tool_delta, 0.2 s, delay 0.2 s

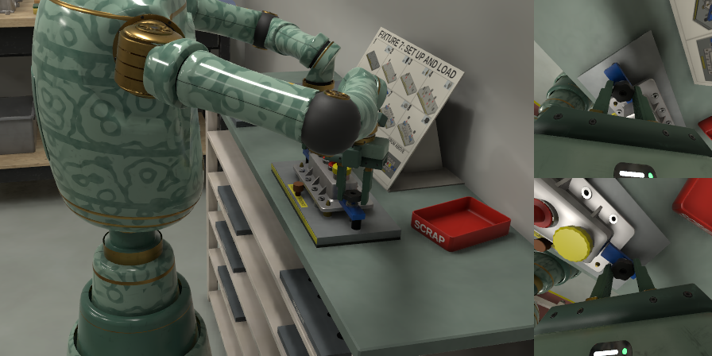R 183 613 1255, 0 100 0, 93 0 -37, 36. L 124 612 1505, 0 100 1, 86 0 -50, 34. Base. Camera 691, 1 42 91, 100 -3 0

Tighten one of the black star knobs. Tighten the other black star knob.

R499501499500500597464 L497500501501498592466
